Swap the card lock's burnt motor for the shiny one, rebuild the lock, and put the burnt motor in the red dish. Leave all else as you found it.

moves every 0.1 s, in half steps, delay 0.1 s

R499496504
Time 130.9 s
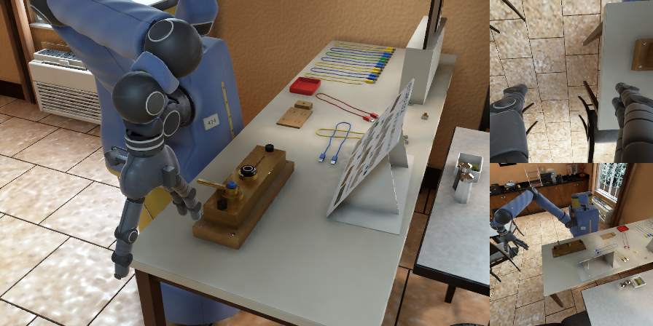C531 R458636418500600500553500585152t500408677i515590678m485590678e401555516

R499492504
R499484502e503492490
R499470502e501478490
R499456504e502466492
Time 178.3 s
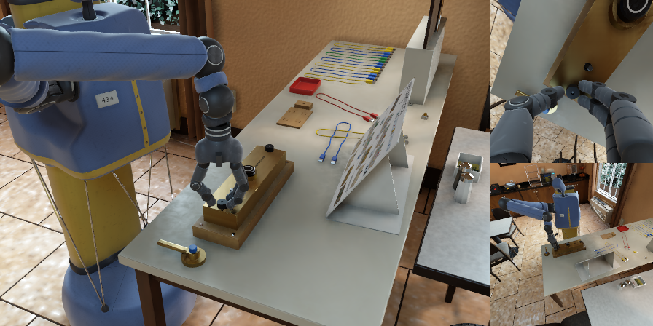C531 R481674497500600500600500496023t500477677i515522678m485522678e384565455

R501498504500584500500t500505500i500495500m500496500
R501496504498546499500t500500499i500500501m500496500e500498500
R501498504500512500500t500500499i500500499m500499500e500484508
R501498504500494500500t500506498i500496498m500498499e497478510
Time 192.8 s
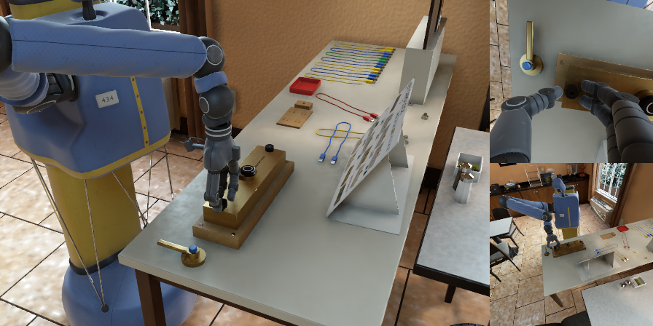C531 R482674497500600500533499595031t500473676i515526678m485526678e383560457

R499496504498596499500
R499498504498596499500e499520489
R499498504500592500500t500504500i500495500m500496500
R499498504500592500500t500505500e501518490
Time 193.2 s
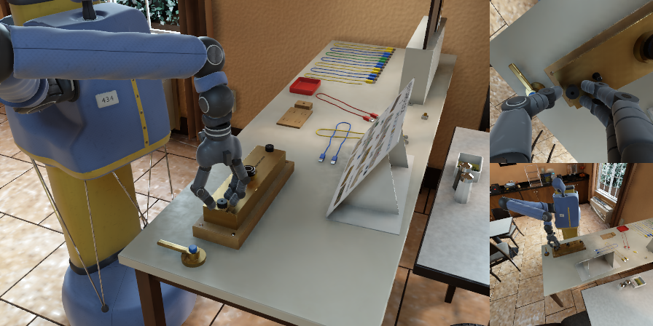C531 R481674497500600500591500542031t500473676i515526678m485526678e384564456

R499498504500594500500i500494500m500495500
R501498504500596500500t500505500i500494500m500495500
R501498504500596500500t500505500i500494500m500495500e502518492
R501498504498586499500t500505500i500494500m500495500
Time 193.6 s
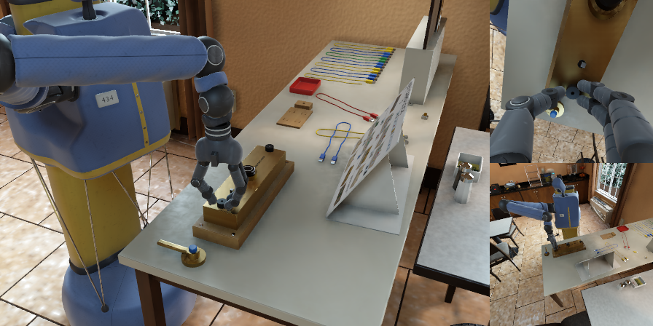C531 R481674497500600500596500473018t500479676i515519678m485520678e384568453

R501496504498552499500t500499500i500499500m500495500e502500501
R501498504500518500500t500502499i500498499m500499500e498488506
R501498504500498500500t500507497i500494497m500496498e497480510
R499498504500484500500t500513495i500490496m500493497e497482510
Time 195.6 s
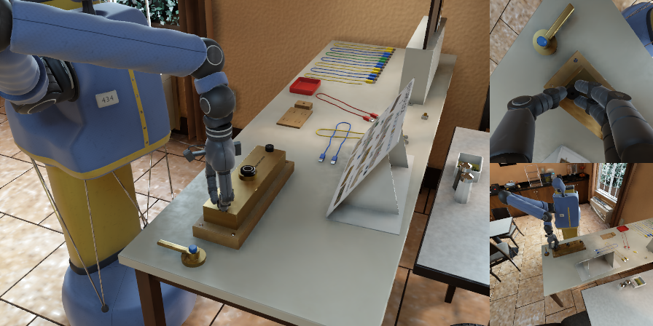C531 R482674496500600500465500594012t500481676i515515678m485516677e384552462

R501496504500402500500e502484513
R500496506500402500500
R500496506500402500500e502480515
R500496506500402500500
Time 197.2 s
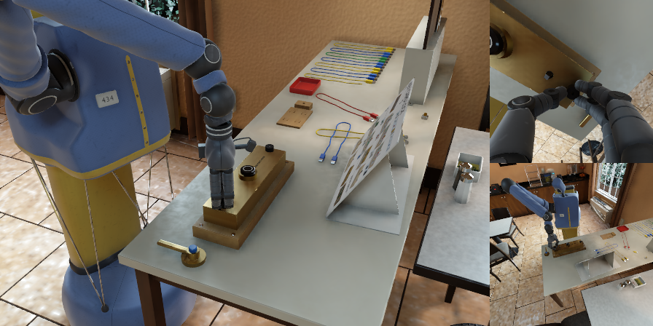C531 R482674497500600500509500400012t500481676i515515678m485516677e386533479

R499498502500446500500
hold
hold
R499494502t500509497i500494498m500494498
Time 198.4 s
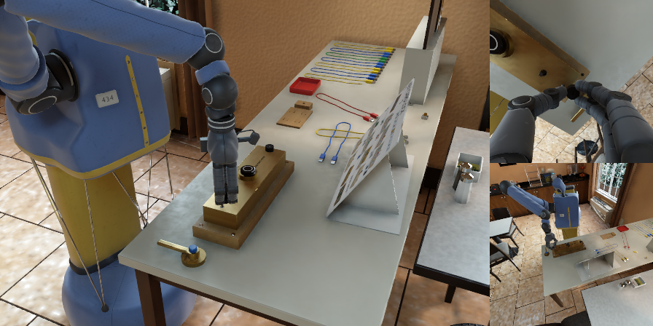C531 R485666490500600501504501400013t500481676i515516678m485517677e382537474

R532498428498598501500t500514494i500490496
R534496429498600499500t500513495
R532498428498600499500
R531498426498600499500e524536482
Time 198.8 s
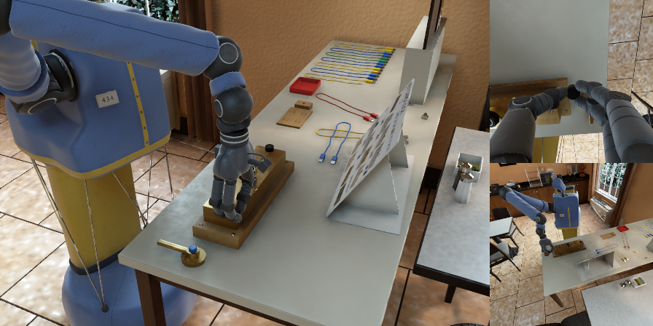C531 R492666474500600501435501424012t500482676i515516678m485517677e385546467

R529504432496598501500
R527510439496600501500e529534488
R522526454498600499500e524540482
R516540467498600499500e518552474
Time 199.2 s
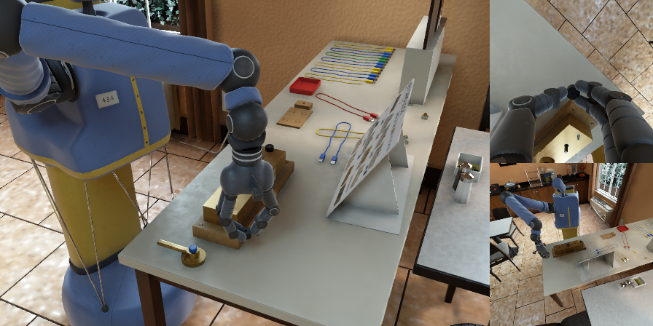C531 R498668459500600501401500489012t500482676i515516678m485517677e390553464

R508554481496598499500e514562467
R502566492496596499500e510568466
R502572501498596499500e510572466
R499574502500594500500e510574467
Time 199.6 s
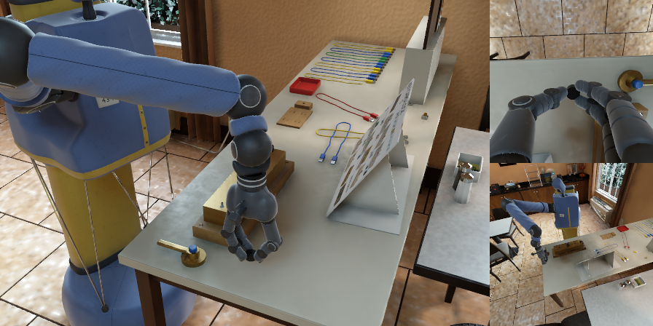C531 R499682455500600500419500559012t500482676i515516678m485517677e393565458

R499560502498576499500
R499544504498556499500
R501530504500532500500
R499522502
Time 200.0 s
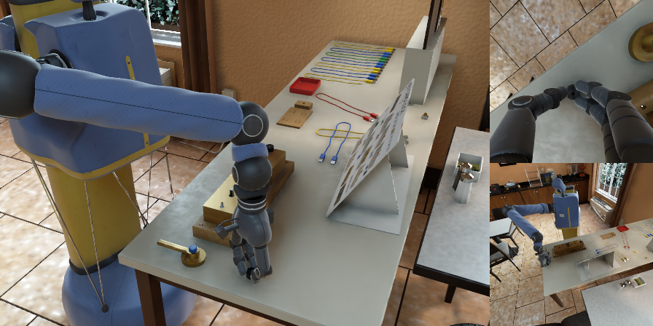C531 R499693455500600500456500590012t500482676i515516678m485517677e394577453

R499512502t500511496i500491497
Rt500509497i500492497m500493498
Rt500511496i500491497m500492497
Rt500513495i500490496m500491497
Rt500511496i500491497m500492497
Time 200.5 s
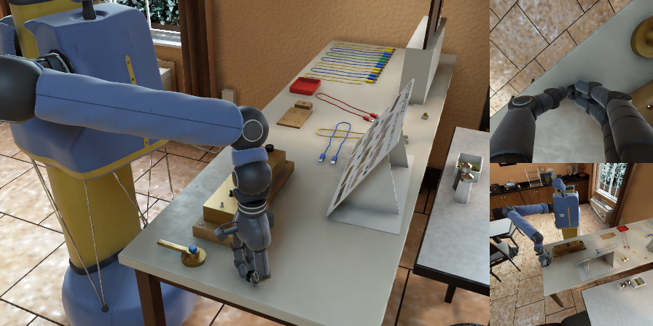C531 R499696454500600500461500592012t500482676i515516678m485517677e395580452

Rt500504499i500497499m500497499
Rt500499500i500501500m500501500
Rt500498500i500502500m500502500
Rt500496500i500503500m500503500
R499504504t500495500i500504500m500504500
Rt500495501i500504501m500504501
Rt500495501i500505501m500505501
hold
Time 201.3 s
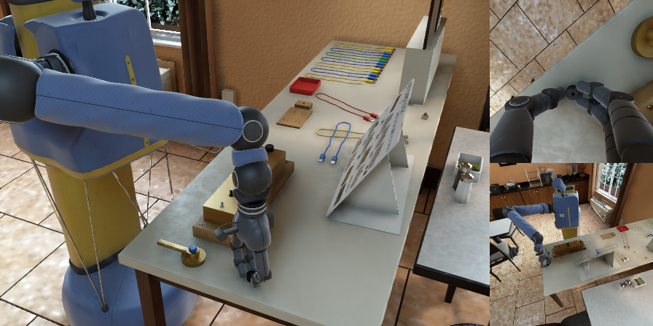C531 R499696455500600500461500592017t500479675i515518677m485519677e395580452

R499488504t500495502i500505502m500505502
R499468502500500500500t500495502i500505502m500505502
R501450502500506500500t500499501i500503501m500501501
R499438504500512500500i500501500e498468512
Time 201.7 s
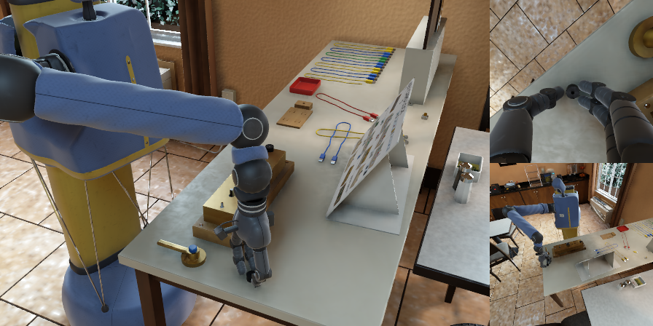C531 R499695455500600500461500592025t500475676i515522678m485523678e394578452

R499422504498524499500e498440527
R501402504498534499500e498430533
R503396518499544502500e500426540
R504404537499550502500e505434539
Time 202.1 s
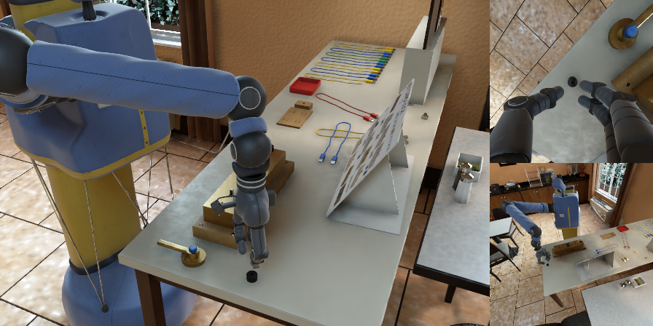C531 R500677455500600500477500597026t500475677i515524678m485524678e392566457

R509434567500550500500e511444539
R513468594500548500500e518466531
R514488607499546502500e526492518
R514496611502544501500e530504511
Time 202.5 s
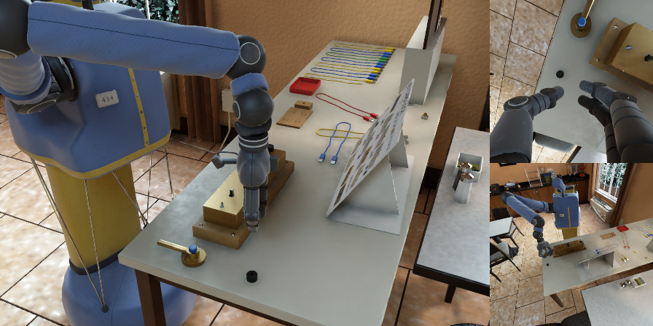C531 R501663468500600499514501599026t500475677i515523678m485524678e393554465

R514496611502542501500e530484526
R514496613500542500500e533482529
R515496615500544500500e537496522
R514500613502544499500e540508514
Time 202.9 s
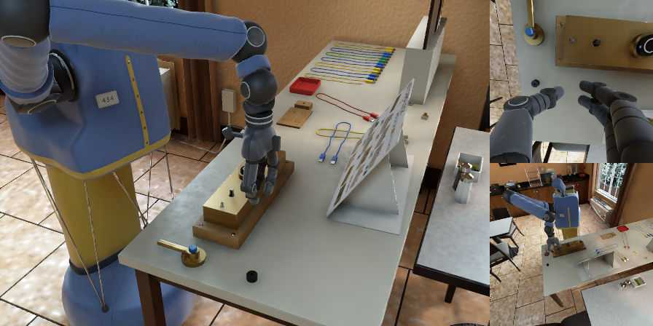C531 R504662492500600499545501589026t500475677i515523678m485524678e400550471

R514500611502542499500
R515498609502542501500e544498528
R514498611502542501500e543482544
R513496615500542500500e545488543
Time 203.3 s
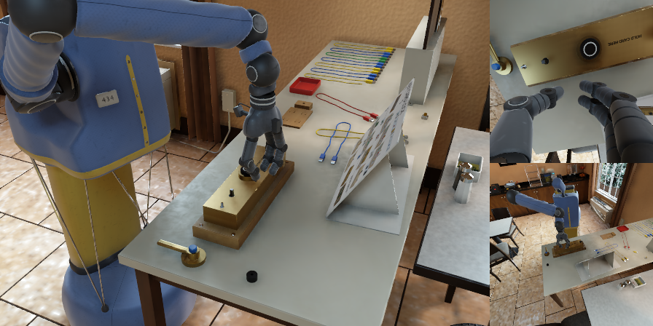C531 R508663515500600499571501570026t500475677i515523678m485524678e409550476

R514496613500542500500e549506532
R514498611502544499500e552514528
R516500607502544499500e553514531
R512500610502542501500
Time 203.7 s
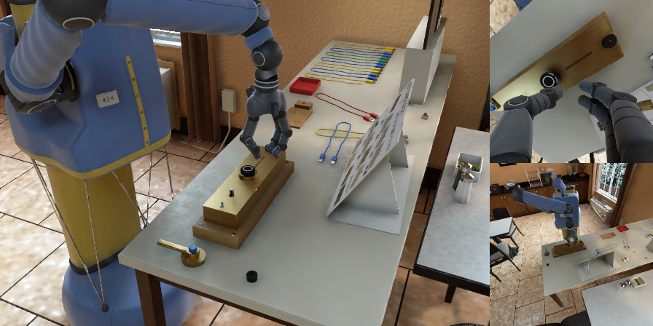C531 R511662539500600499590500544026t500475677i515523678m485524678e420548485

R513502608500542500500
R513504602500542500500
R510518572501534498500e543524524
R503532539502526499500e528528504
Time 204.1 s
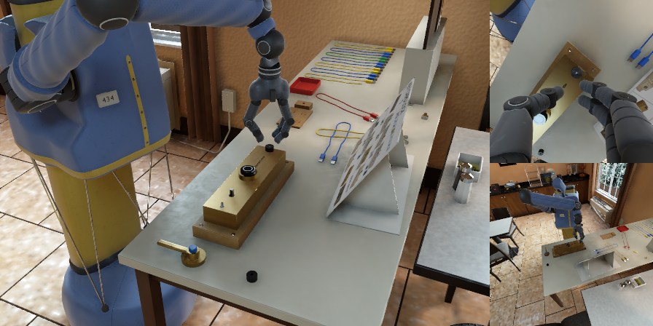C531 R514663562500600499599501513026t500475677i515523678m485524678e432551494

R500524513502516501500
hold
R499500502
hold
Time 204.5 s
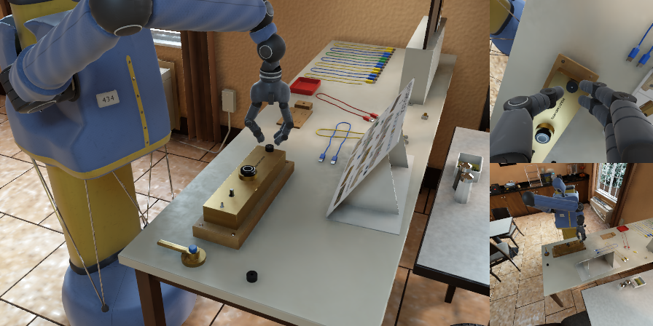C531 R514668566499600500600501500026t500475677i515523678m485524678e436554496

hold
hold
R499512504500514500500
R499524504500528500500
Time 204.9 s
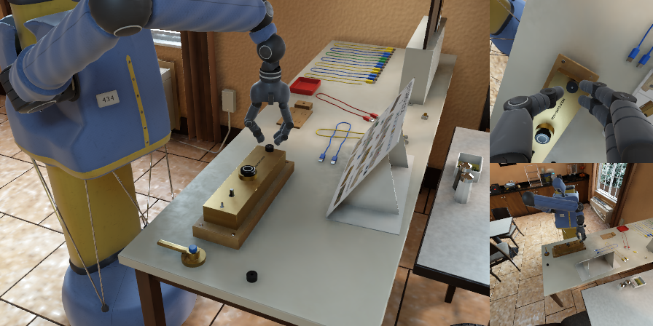C531 R514668567499600500600501500026t500475677i515523678m485524678e436555495

R499528502500524500500
R499522502498512499500
R499514504
R501502504501502498500
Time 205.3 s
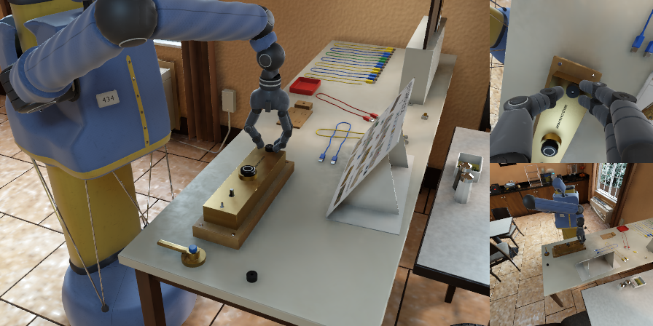C531 R514674567499600500599501485026t500475677i515523678m485524678e439560494

hold
R499498502500500500500t500504500i500495500m500495500
Rt500505500i500494500m500494500
Rt500505500i500494500m500494500
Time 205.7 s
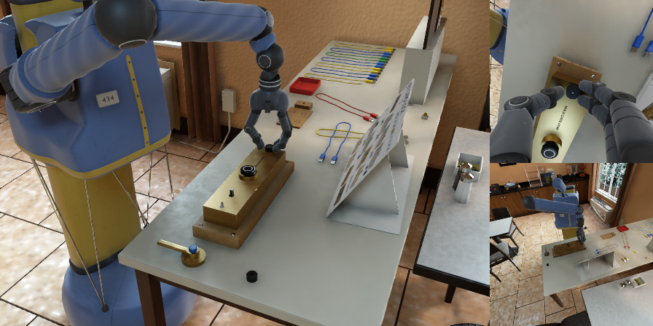C531 R514674567500600500599500484022t500477677i515521679m485521679e439560493

R499498502t500505500i500494499m500494499
Rt500499500i500494500m500499500
Rt500501499i500499499m500498499
Rt500507498i500496498m500494498
Rt500513495i500492496m500490496
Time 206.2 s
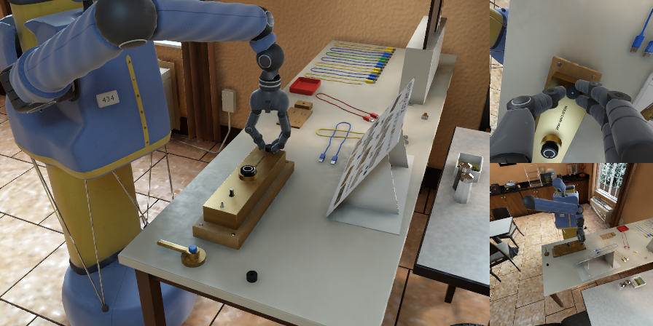C531 R514674567500600500599500484016t500479677i515517678m485518679e439560493

Rt500511496i500492497
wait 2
R499496502500460500500t500514494i500489496m500488495e496486507
R500496500500418500500t500515494i500488496m500487495
R500496500500402500500t500516493i500487495m500486495e493472517
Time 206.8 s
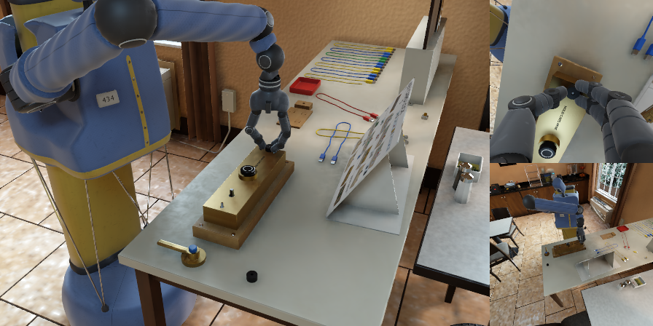C531 R514675567500600500600500496012t500482676i515516678m485517678e438559494

R500496500500402500500t500518492i500486494m500485494
R502496501500402500500t500520491i500485494m500483494e492472519
R502496501500400500500
R501496502500402500500m500484494e491470522
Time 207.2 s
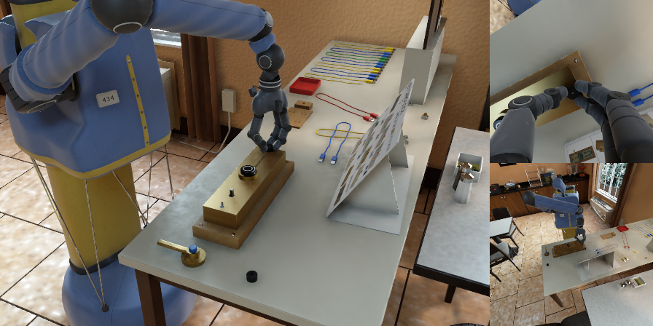C531 R514675566500600500577500564011t500482676i515515678m485516678e436553498

R501496502500402500500
R501496502500400500500e492468525
R501496502500402500500
R501496504500402500500e494470527
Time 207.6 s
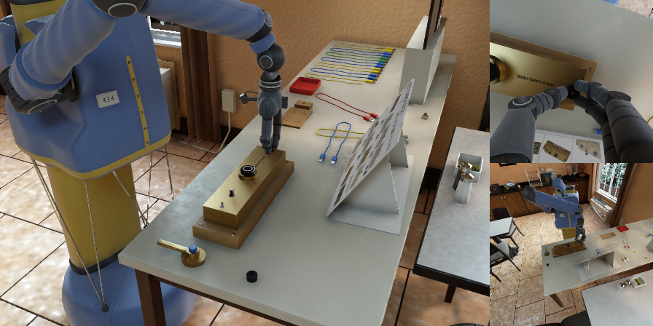C531 R515674566500600500514500599011t500482676i515515678m485516678e434546503

R501496504500400500500
R501498504500398500500e493470531
R501496504500398500500
R500496506500398500500e492470533
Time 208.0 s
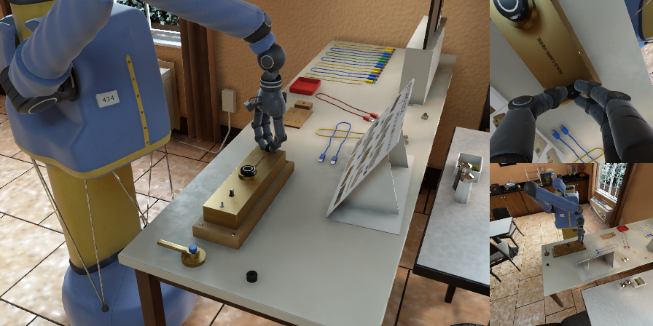C531 R515674566500600500443500582011t500482676i515515678m485516678e433539509

R500498506502398501500
R500498506502396501500e493470538
R498496506500398500500
R498496506500398500500
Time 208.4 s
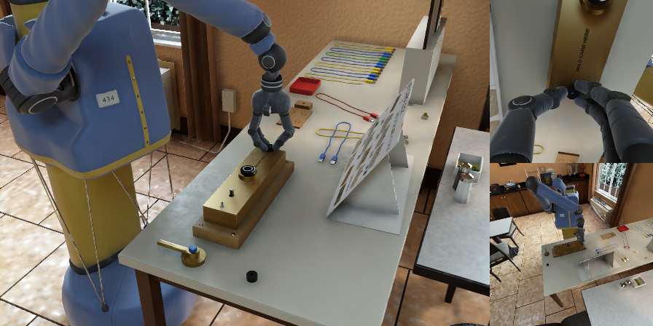C531 R515674566500600500402500518011t500482676i515515678m485516678e431532517

R498498506500396500500e494474540
R496496505500398500500
R496496505500396500500e495474544
R496498505502398501500
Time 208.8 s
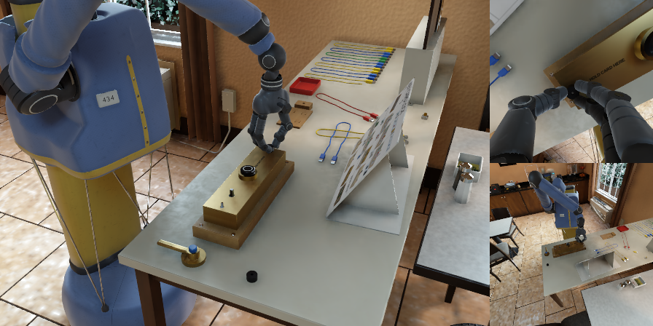C531 R515674567500600500417500445011t500482676i515515678m485516678e429526527

R497498503502398501500e494478546
R495496503500398500500
R495496503500396500500
R495498503500396500500
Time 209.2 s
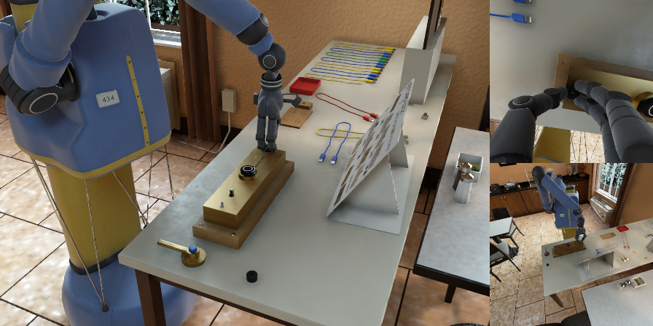C531 R515674567500600500478500402011t500482676i515515678m485516678e427520537

R496498501500398500500e498482549
R496496501500398500500
R498498501502398501500e499488552
R498498499502424501500
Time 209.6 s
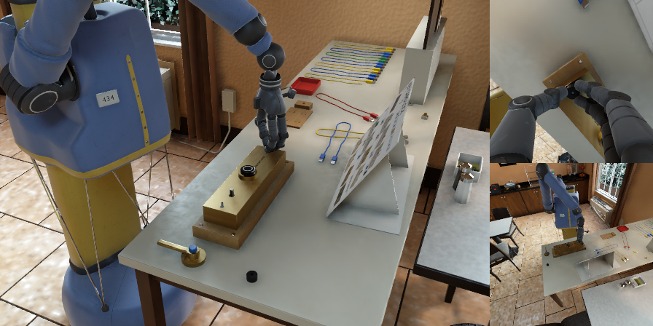C531 R515674567500600500553500415011t500482676i515515678m485516678e426516548

R498496501500466500500
hold
hold
R499496502t500514494i500490496m500489496e505506485
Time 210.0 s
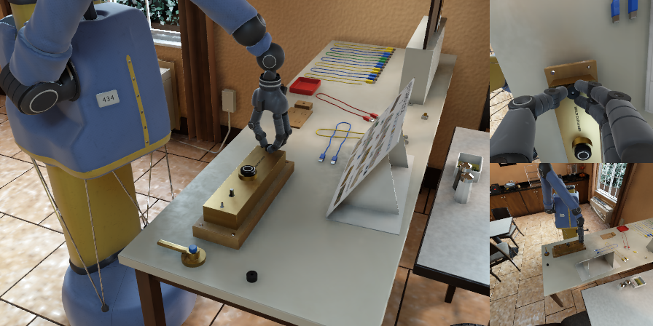C531 R514674567500600500579500438011t500482676i515515678m485516678e426515554

R499496502500502500500t500504499i500497499m500497499e506508475
R499496502500506500500t500499500i500501500m500501500e505510470
R499496502500516500500t500498500i500502500m500502500e506512466
R501496502500552500500t500497500i500503500m500503500
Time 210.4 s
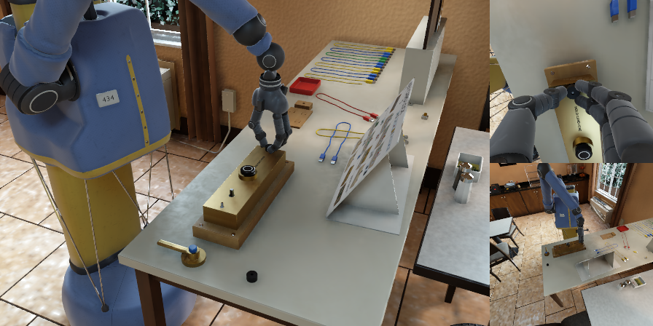C531 R514674567500600500577500437014t500481677i515516678m485518679e426515550

R501496502498586499500t500496500i500505500m500505500
R499500502498602499500t500492500i500510500m500508499
R499498502500604500500i500510500m500506500e509524449
R501498502500606500500t500497500i500505500m500503500
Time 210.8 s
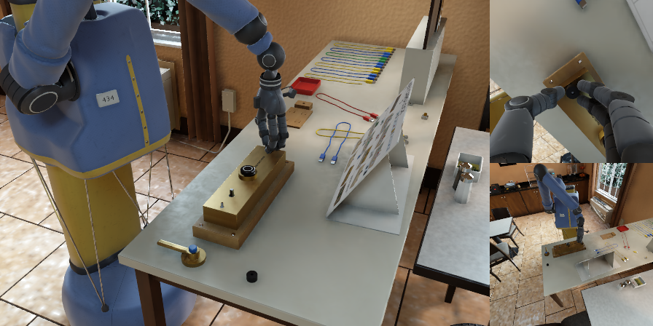C531 R515674567500600500533500406024t500475677i515521678m485523678e427519539

R501498502498604499500
R501500502498604499500
R501498502500602500500e513530456
R501498502499600502500
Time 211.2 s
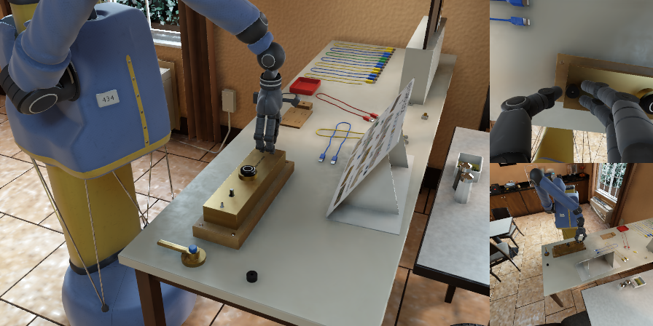C531 R515674567500600500456500410032t500472677i515527678m485526678e428524528

R499498502499600502500
R500498500498600499500e510530461
R500498500498600499500
R499500502498600499500e512532466
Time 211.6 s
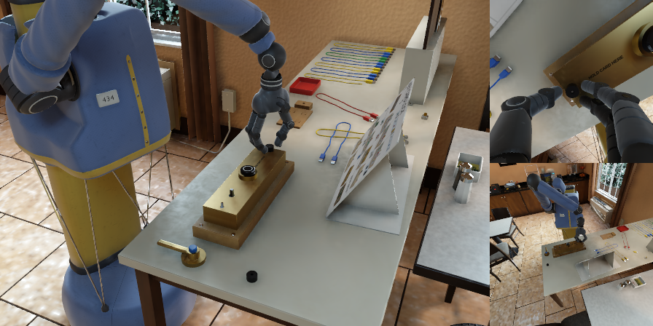C531 R515674567500600500406500465031t500472677i515527678m485526678e430530519

R501498502500600500500
R501498502500598500500e512534466
R500498500499600502500
R498498501498600501500e513532472
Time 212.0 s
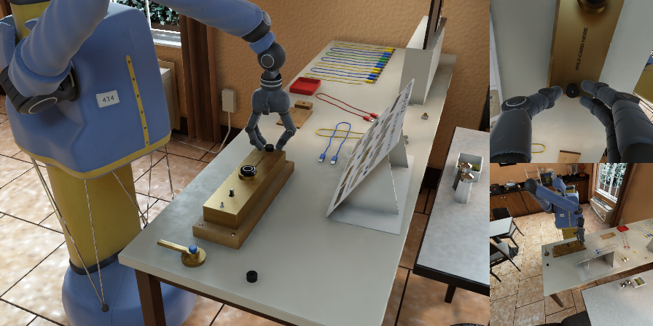C531 R515674566500600501408500539031t500472677i515527678m485526678e432537511

R497500503498600499500
R497500503498600499500e511532472
R498500501500600500500
R499498502500600500500e512534474
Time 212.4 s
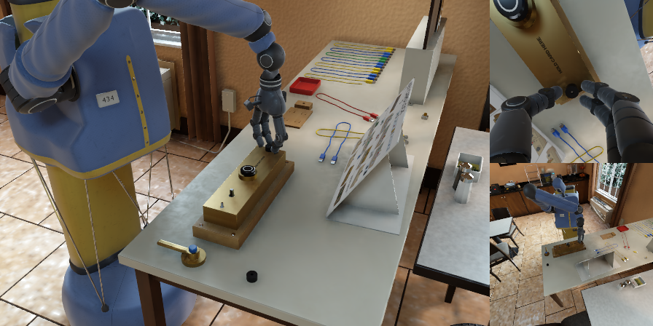C531 R515674566500600500459500591031t500472677i515527678m485526678e434544504

R499498502499600502500
R499498504499598502500e510532480
R497500503500592500500e505516491
R497498503498588499500t500501500i500499500m500498500
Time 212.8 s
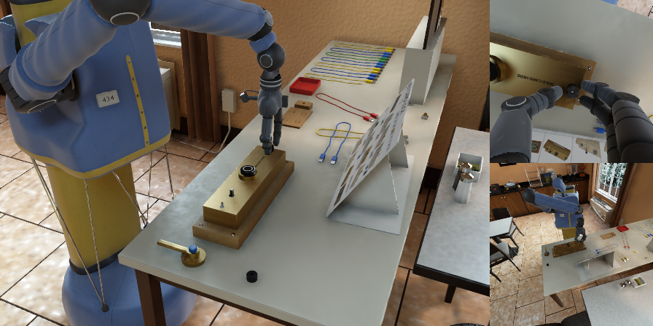C531 R515674566500600500532500595031t500472677i515527678m485526678e436551499

R498496506498588499500t500505500i500495500m500494500e508520488
R499500504500592500500
R501498504500596500500t500505500i500495500m500494500e510530482
R499498504500596500500t500505500i500495500m500494500
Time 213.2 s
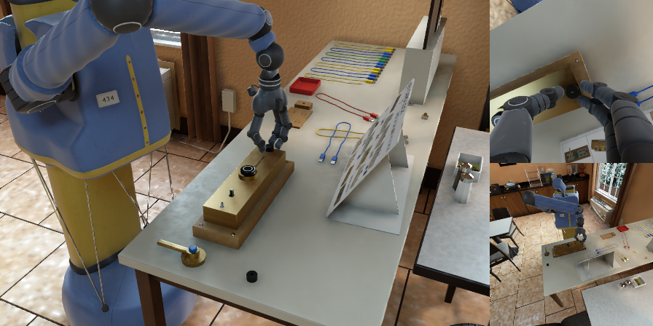C531 R514674566500600500579500561026t500475677i515524678m485523678e437555496

R498498506500594500500t500505500i500495500m500494500e510528486
R499500502500564500500t500505500i500495500m500494500
Rt500499500i500495500m500499499
R499498502500500500500t500503499i500499499m500496498
